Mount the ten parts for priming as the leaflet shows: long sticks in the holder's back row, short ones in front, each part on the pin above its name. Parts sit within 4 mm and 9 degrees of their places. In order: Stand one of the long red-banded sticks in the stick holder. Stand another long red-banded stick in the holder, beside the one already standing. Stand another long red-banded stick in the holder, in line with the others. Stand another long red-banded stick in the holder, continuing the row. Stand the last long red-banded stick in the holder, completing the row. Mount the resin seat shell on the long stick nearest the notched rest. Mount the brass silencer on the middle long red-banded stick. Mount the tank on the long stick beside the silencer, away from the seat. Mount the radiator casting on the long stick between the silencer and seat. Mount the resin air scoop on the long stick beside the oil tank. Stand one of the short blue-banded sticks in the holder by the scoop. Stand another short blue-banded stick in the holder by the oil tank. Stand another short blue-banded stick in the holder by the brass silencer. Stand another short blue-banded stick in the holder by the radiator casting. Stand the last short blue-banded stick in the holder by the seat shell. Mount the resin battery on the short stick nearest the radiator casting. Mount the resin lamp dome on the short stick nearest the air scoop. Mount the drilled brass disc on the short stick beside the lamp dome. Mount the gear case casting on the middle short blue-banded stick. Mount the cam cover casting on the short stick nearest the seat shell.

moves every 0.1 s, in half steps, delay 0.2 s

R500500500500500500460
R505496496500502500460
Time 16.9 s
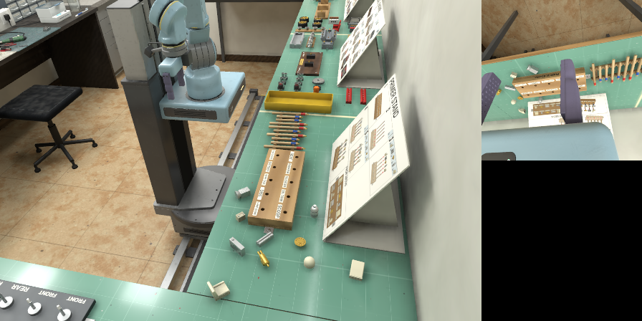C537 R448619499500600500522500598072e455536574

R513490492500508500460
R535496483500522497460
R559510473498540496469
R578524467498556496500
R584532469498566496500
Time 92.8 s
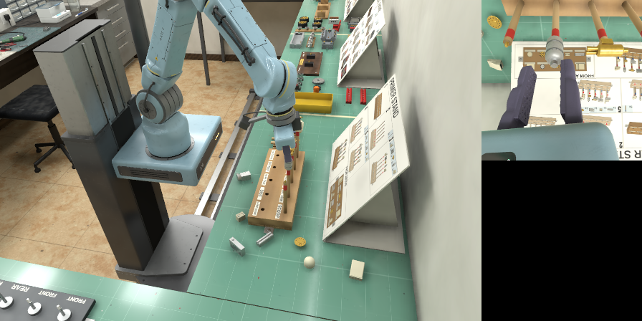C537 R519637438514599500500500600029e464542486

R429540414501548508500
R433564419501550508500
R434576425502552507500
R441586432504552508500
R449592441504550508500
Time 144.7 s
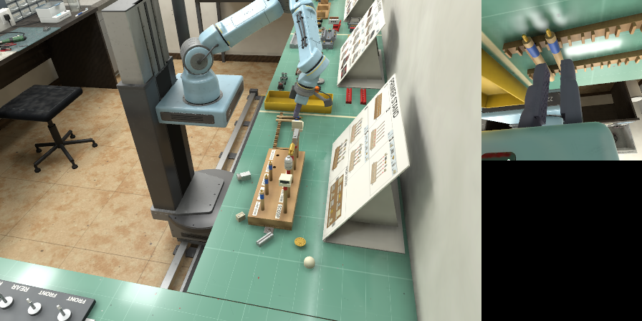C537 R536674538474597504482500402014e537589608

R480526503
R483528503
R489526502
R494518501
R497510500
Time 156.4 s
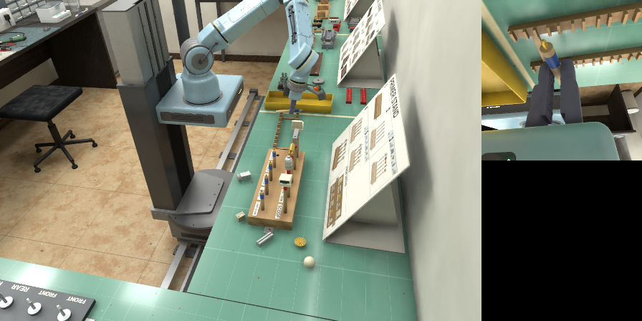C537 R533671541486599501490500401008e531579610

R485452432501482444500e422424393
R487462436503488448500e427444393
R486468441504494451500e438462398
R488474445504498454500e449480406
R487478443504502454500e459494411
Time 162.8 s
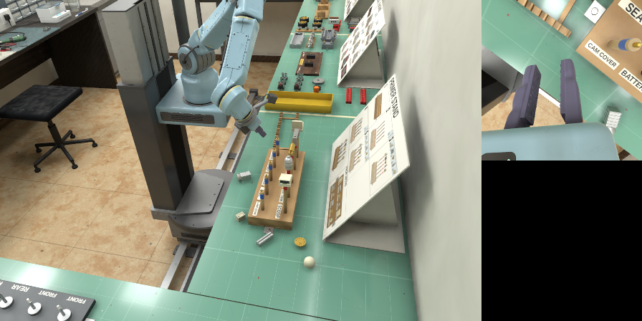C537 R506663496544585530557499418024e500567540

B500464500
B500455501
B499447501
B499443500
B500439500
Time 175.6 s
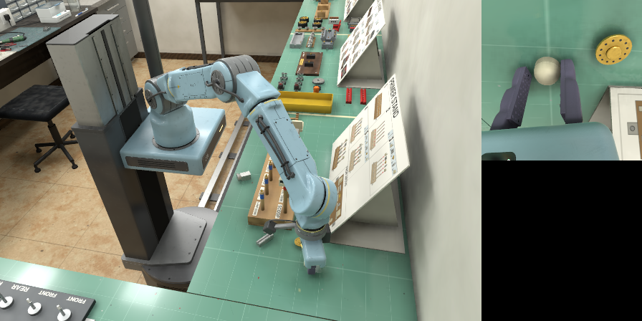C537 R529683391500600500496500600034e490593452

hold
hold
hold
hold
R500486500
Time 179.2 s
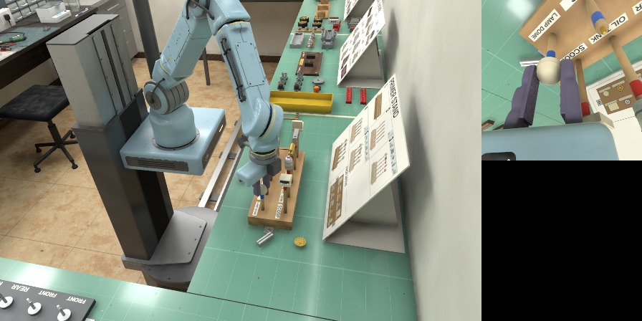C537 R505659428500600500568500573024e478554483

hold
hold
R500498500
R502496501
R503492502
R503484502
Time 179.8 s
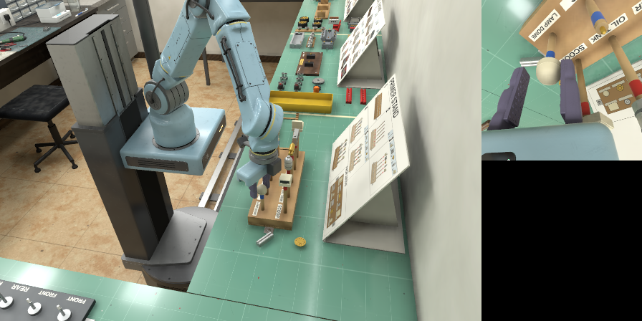C537 R505659428500600500568500573037e478554483

R502474501e497490515
R498456493500490500500e488484516
R495432484500472500500
R499422467500456500500
R514430453500448500500
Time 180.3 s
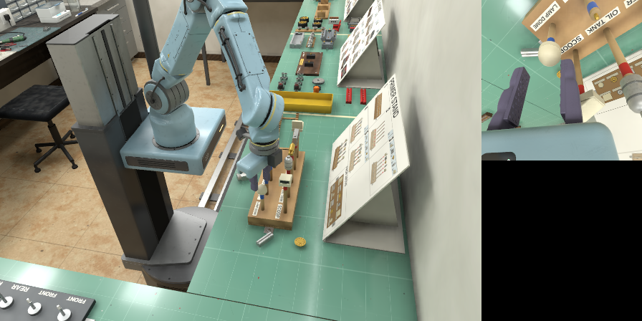C537 R505650428500600500563500577037e477552486

R537456443500444500500
R557494440500444500500
R572530439500456500500
R576564444500476500500
R561588461500492500500
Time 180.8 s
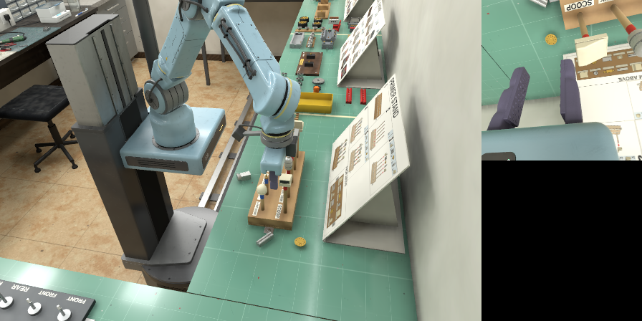C537 R515639413500600499519500598037e474553479

R537602477
R517608490
R504610498
R500594500
R500564500
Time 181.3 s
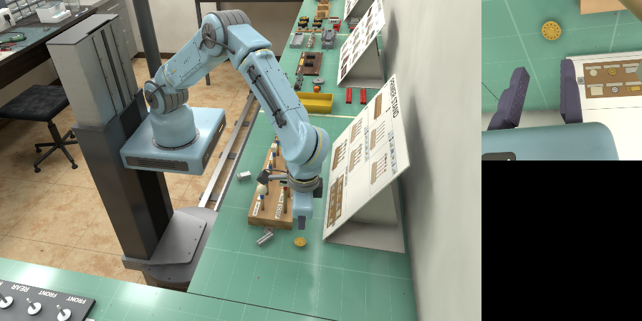C537 R526664406500600500512500599037e487571466

R500534503
R499514502
R500502500
hold
hold
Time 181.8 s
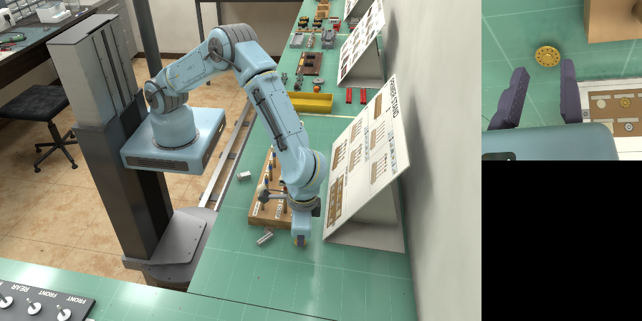C537 R526676406500600500512500599037e490578462

R500510500
R498522499
R500526500
R500522500
R500518500
R500512500
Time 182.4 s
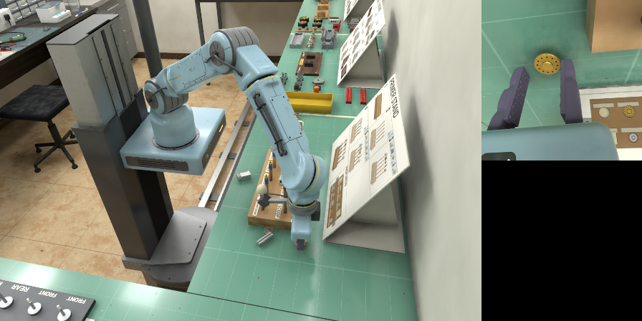C537 R526680406500600500512500599037e490580461

hold
hold
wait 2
R500500497500498500464
R499500494
hold
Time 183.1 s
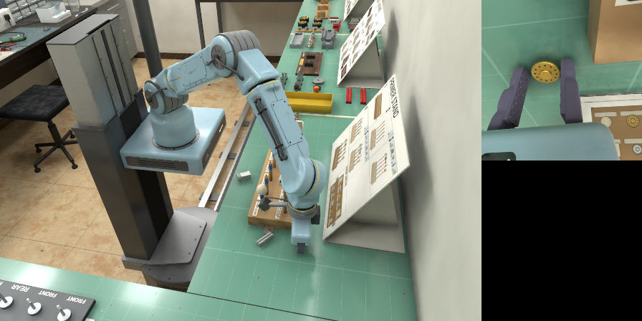C537 R526683406500600500512500599037e491582460

hold
hold
hold
hold
R500482500
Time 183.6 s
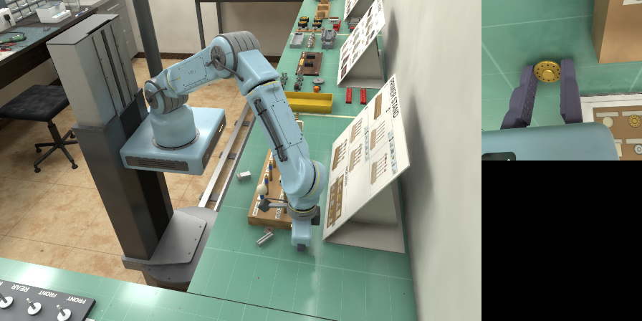C537 R526683405500600500511500599026e491582460

R500460500
R502428501500492500500
R504404501500482500500
R505382504500470500500e476450529
R504378508500462500500
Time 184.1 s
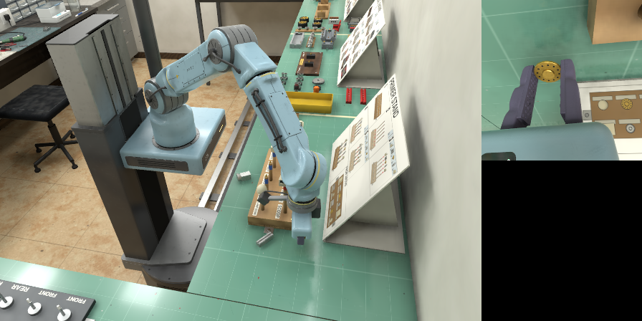C537 R526674405500600500509500600026e489577462

R498384526502456501500
R486388547502452501500
R470418568500456500500
R456454580500462500500
R450484582502468501500
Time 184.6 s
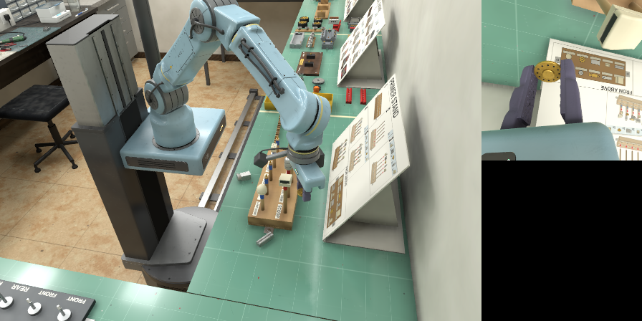C537 R525642411500600500472500596026e479561472

R446506584502474501500
R449530579500486500500
R451546573
R459560559
R471564543
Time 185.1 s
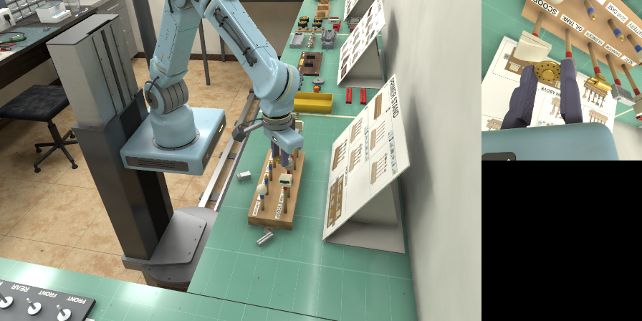C537 R512639433500600499448501585026e466546486

R483554523
R493536510
R499518502
hold
hold
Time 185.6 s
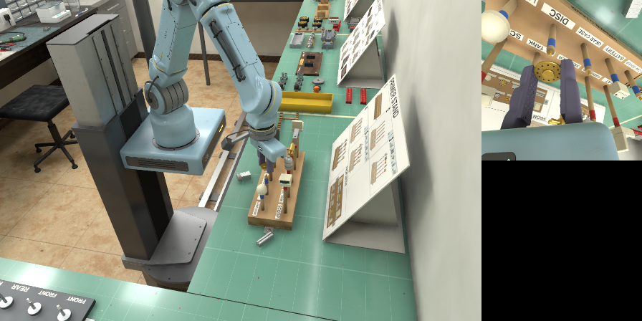C537 R505653443500600500448501585026e465546488

hold
R500508500
R500516500498500499500
R500520500
R498518499
R500514497
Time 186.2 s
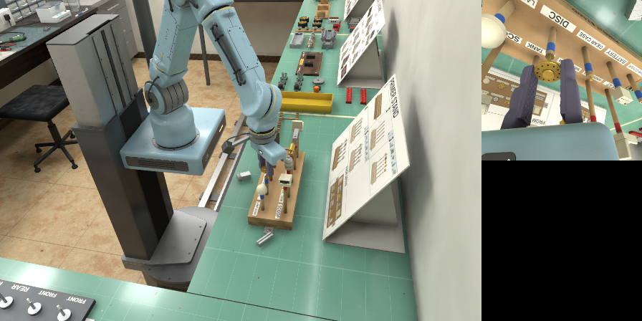C537 R505655443501600499448501585026e466547487

R501508498
R502504501
hold
hold
hold
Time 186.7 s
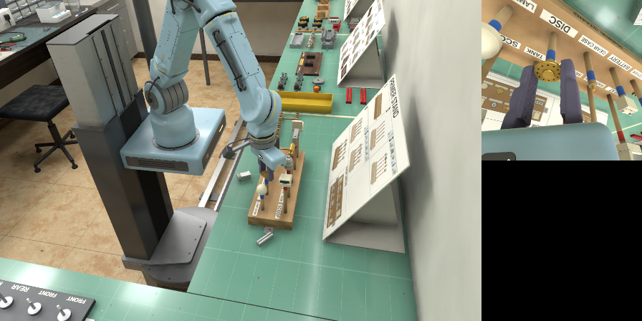C537 R505659443501600499448501585026e468548485

R498500499500500500511
hold
R500500500
hold
hold
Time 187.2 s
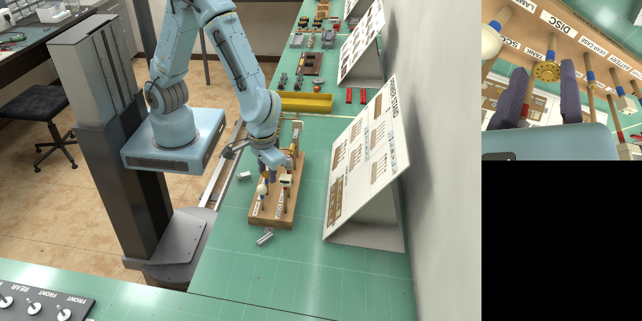C537 R505659443501600499448502585037e468548485

R499498502
R498496503
R498492503
R498488503
R498480503
R491472516
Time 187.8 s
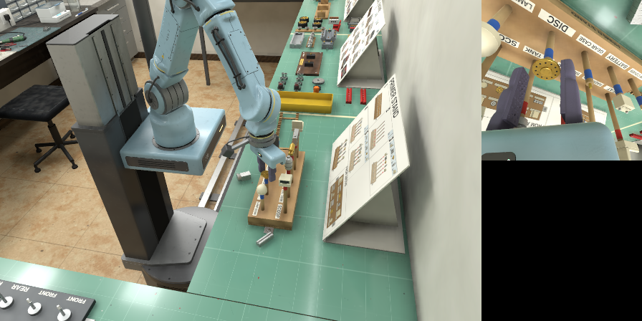C537 R505657444501600499448501585037e467547486

R479468539499502502500
R465482564498508503500
R458510581497516508500
R455540581496522512500
R462564569496524512500
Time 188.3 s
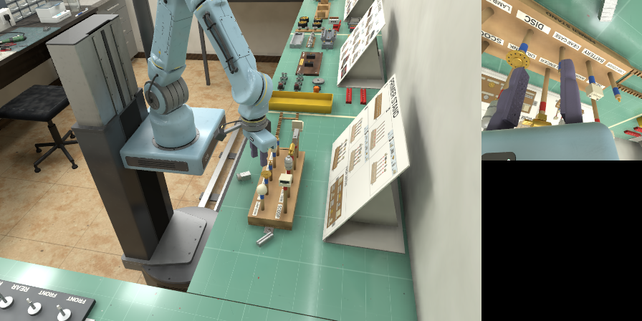C537 R499652454499600497452502588037e461542494

R471576550496522512500
R480578535497518510500
R490564517500512507500
R495544506499508504500
R499522502
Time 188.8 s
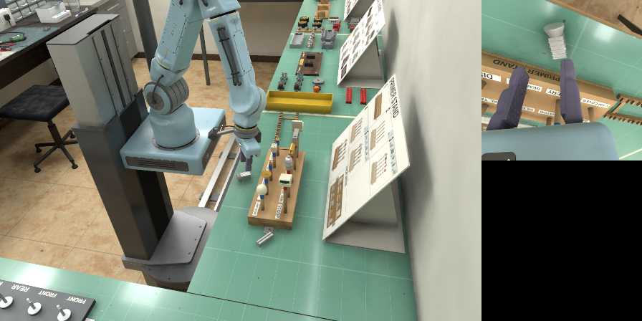C537 R491668469489599495468501595037e471545498

R499508502
hold
hold
R500512500500500500489
R500524500
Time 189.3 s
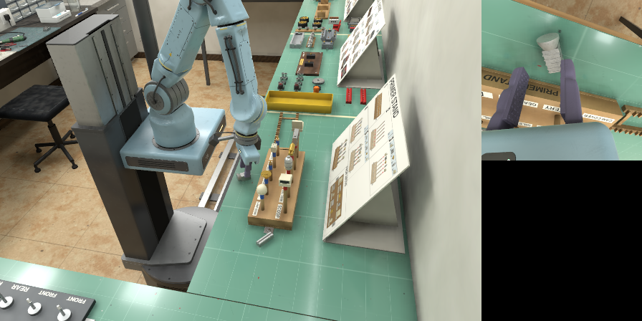C537 R490675469487599496472501596037e477549495

R502528501
R500526500
R500520500
R500512500
R500506500
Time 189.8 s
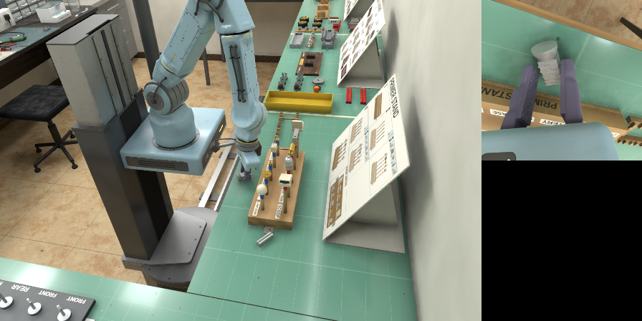C537 R490681470487599496472500596026e482552493

hold
hold
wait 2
R501500498500500500474
R501500496
hold
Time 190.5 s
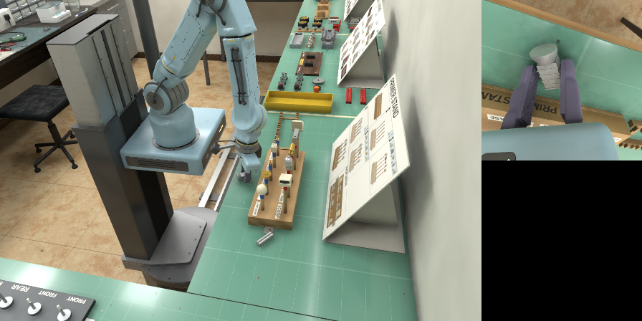C537 R490682469487599496472500596026e483554492

hold
hold
hold
hold
hold
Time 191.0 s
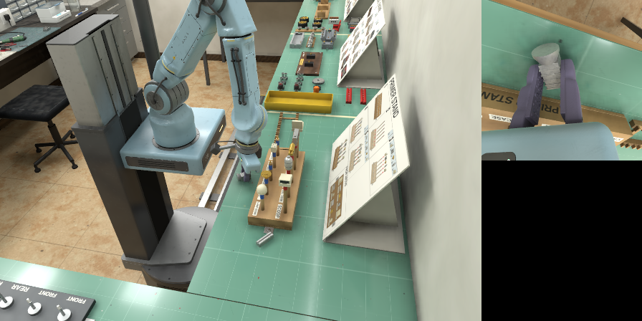C537 R490682469487599496472500596018e483554491

R500488500
R500472500500504500500
R495456496500526500500
R494444491500552500500
R501440486500572500500e465472527
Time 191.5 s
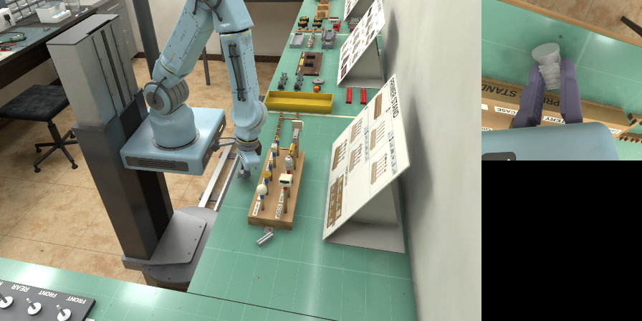C537 R490679469487599496473500596018e481552493

R509442482500584500500e477480525
R520446480500592500500e486486519
R527454477500594500500e497494515
R535458476500598500500
R539462477501598498500
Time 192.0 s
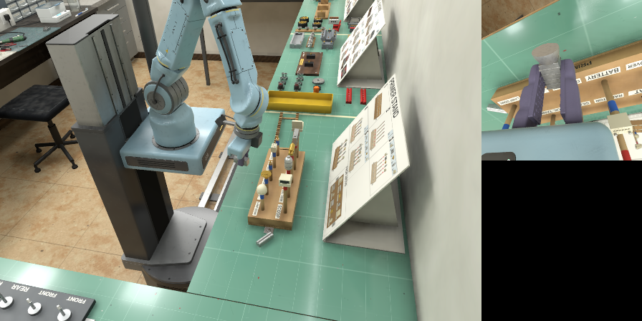C537 R492662464488599506549501587018e472545499

R545466476501596498500
R552470473502596501500
R555478473502588501500
R555484473500576500500
R539498481498552499500
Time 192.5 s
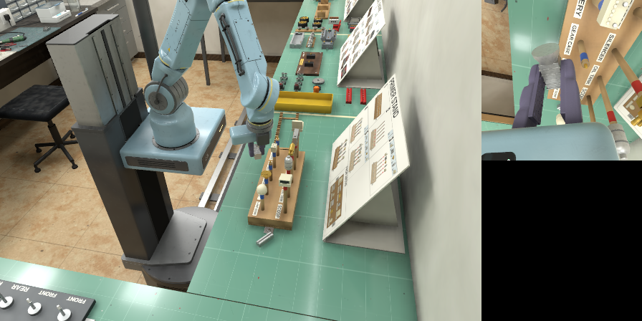C537 R503653458497599513598500521018e475546502

R522508491498528499500
R508508496500512500500
hold
hold
R500498500
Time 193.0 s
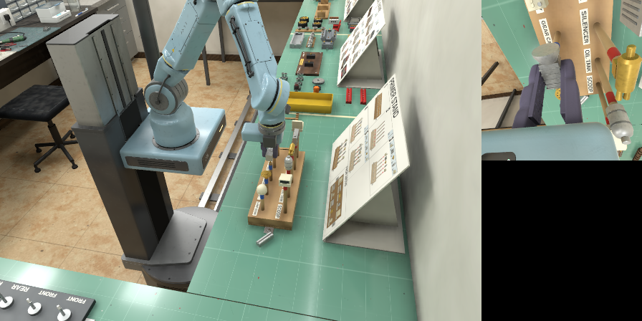C537 R512653454503599513597500477018e482549502

R500500500
R500504500
R500508500
R501508498
R500508500
R500508500
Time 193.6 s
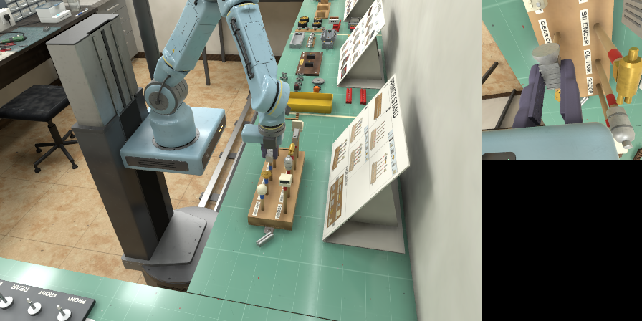C537 R512654454503599513597500478018e482550502

R500510500
R500510500
R500508500
R498508499
R500508500
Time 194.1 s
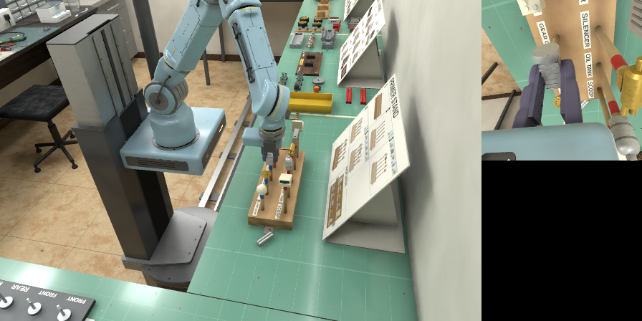C537 R512657454503599513597500478018e484551501

R500504500
hold
hold
hold
R500500500500500500510
R500500500500500500509
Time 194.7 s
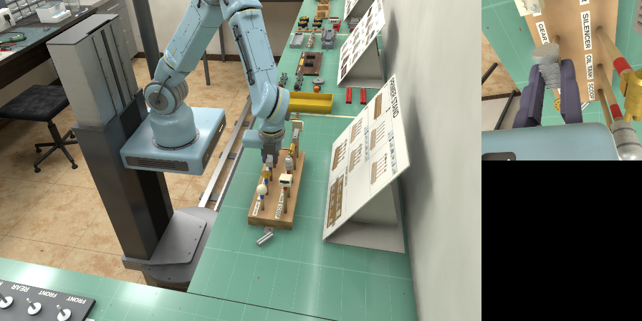C537 R512658454503599513597500478018e484552500

hold
hold
hold
R503498500
R503496500
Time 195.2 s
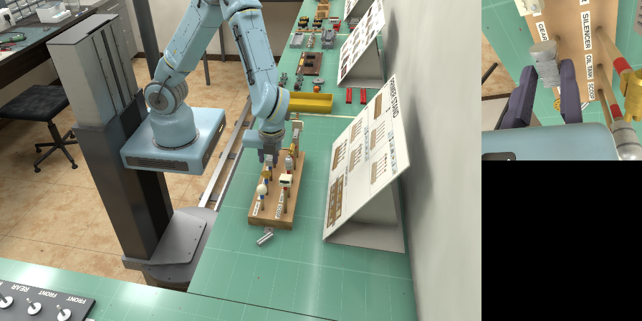C537 R512658454503599513597500478027e484552500

R503494500
R503486500
R503476500
R498466486501502498500
R492456467506508499500
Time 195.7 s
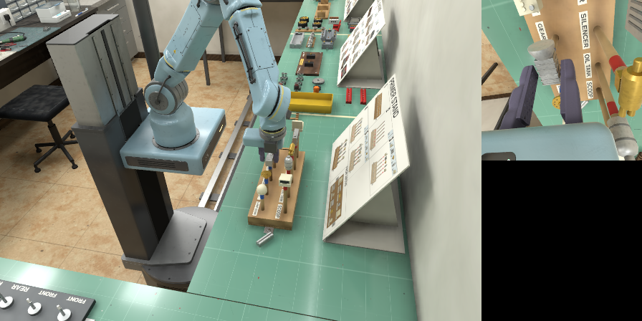C537 R513656454503599513597500478027e484551501

R487460441510516497500
R484472421514522495500
R479488403516526495500
R479504400519530491500
R480520399520534490500
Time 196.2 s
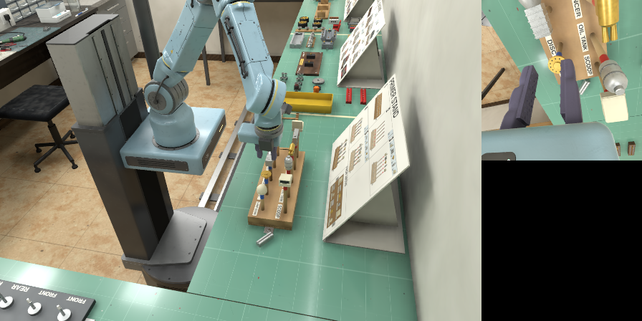C537 R510646442507598519594500467027e481551494

R478536395519536487500
R482554403518536486500e502570400
R483572411518536486500e499580400
R489584430515532486500e496578415
R493590452511526485500
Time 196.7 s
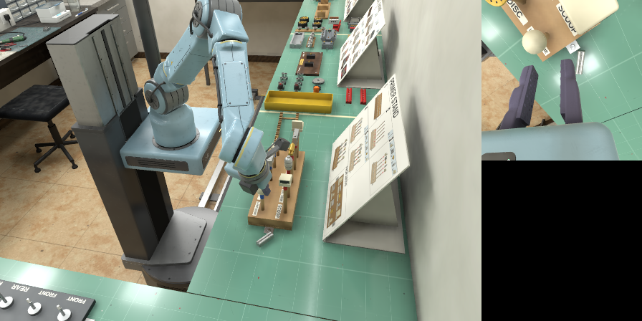C537 R505653414525592532579500439027e482566468

R496578475507518490500
R500556490504512495500
R501530498
hold
R500504500
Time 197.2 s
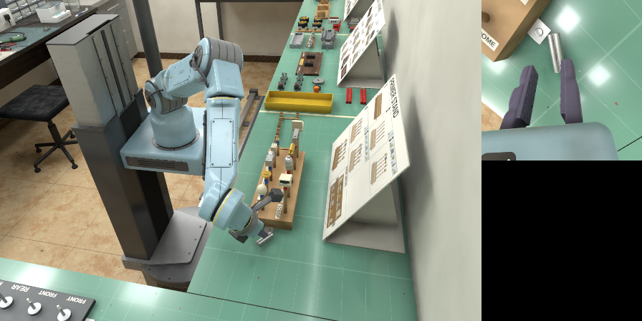C537 R503673402540585534565500424027e481583451

hold
hold
R499510502500500500496
R499522502
R502526501
R502524501
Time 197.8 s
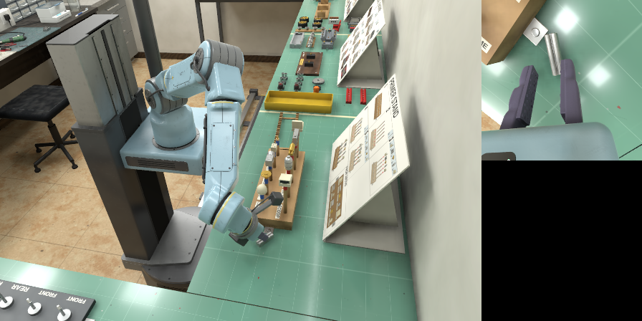C537 R503676402541585534564500423027e481584450

R500518500
R498510499
R500504500
hold
hold
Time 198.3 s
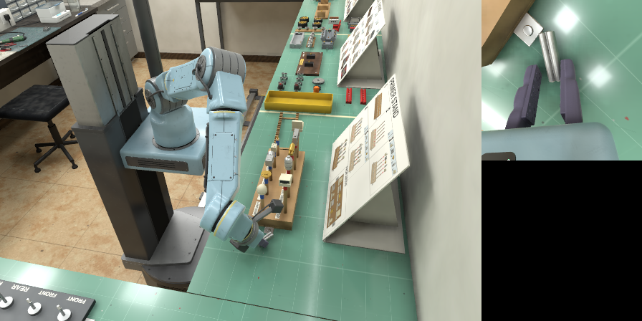C537 R503682402541585534564500423023e482587449

hold
hold
R499500502500500500477
hold
R499500502
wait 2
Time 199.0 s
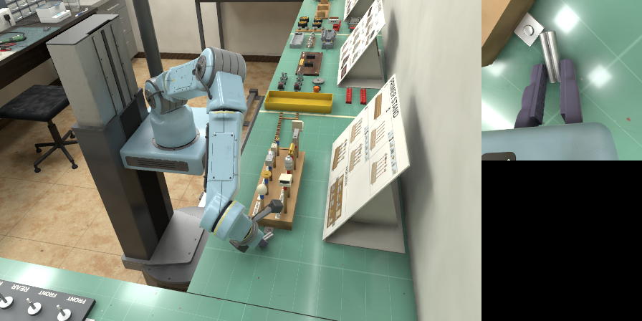C537 R503682403541585534564500423014e482587449

hold
hold
hold
R500482500
R500458500
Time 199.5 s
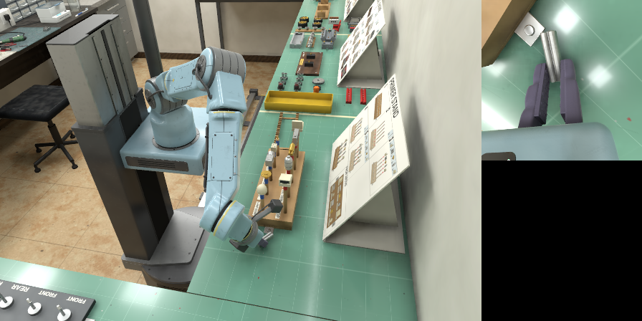C537 R503682403541585534564500423013e482587449

R500422500500498500500
R501396506500496500500
R505384531500486500500
R512390561501476498500
R518414590503468500500
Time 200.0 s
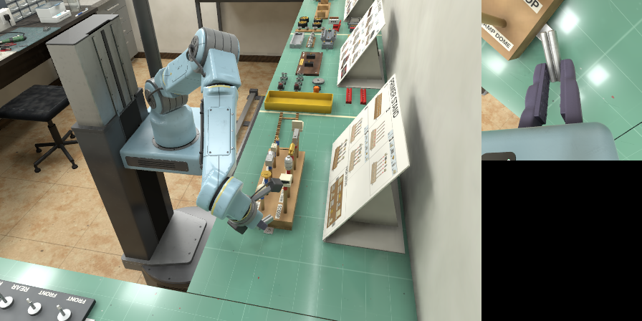C537 R503663404540585534566499425013e479578454

R522432615502464501500
R525454628500462500500e502440586
R525472632500460500500
R525486635502460501500
R527496639502462501500
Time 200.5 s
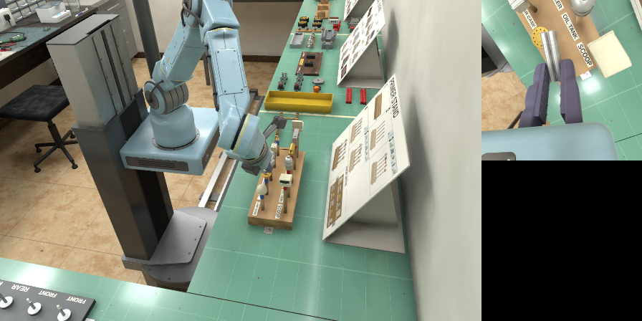C537 R508643432527585545586499449013e477558474

R528508635502468501500
R526518633502474501500
R524530619500486500500
R521540600
R514538562
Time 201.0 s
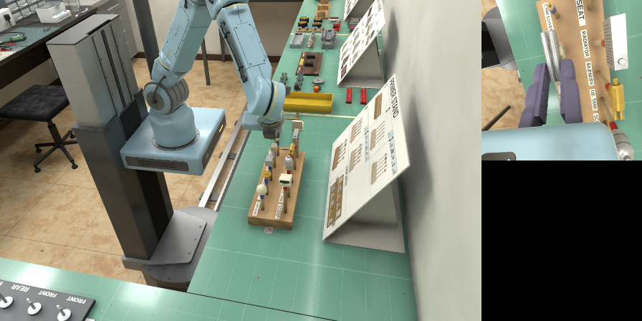C537 R515645469513585551597500477013e476549494

R506530529
R502518511
hold
hold
hold
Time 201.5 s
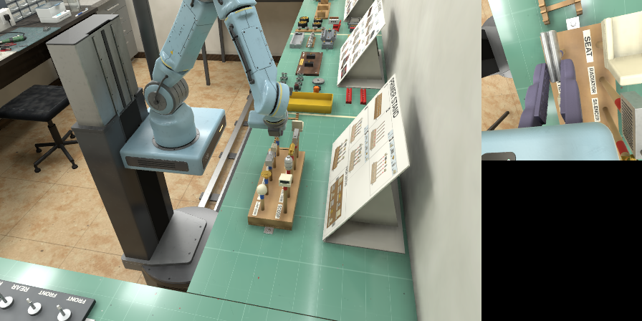C537 R518653481512585551597500477013e479549499

hold
R501504498501500498500
R501508498
R500510500
R500508500
R498508499
R498508499
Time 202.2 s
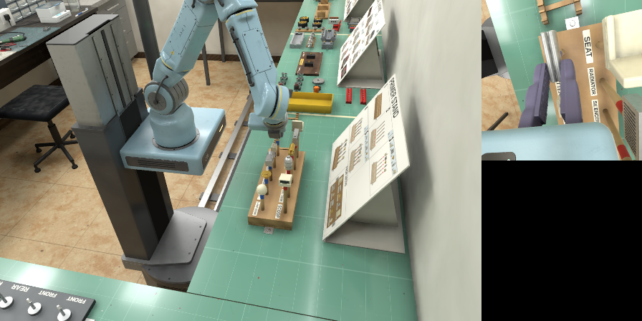C537 R518655481513585552597499477013e480549498

R500510500
R500510500
R500508500
R500508500
hold
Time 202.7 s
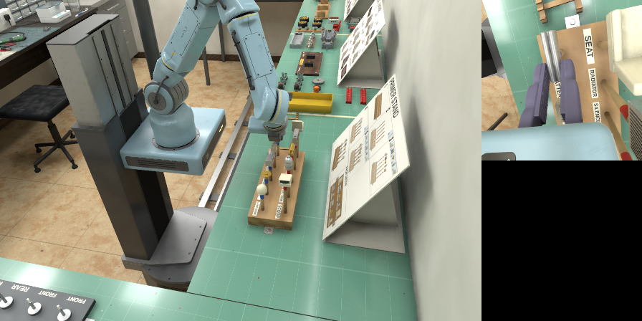C537 R518657481513585552597499477013e482551498

hold
hold
R500500500500500500510
hold
hold
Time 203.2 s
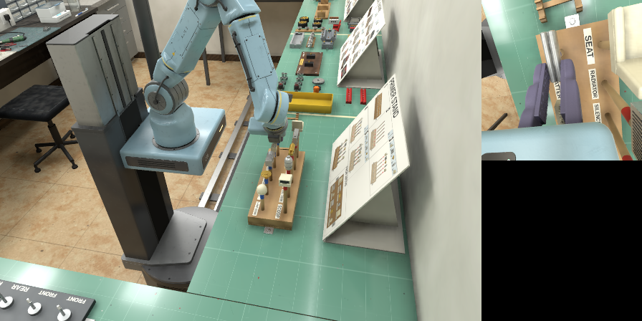C537 R518658481513585552597499477013e482551497

hold
hold
R502498501
R503498500
R504494498
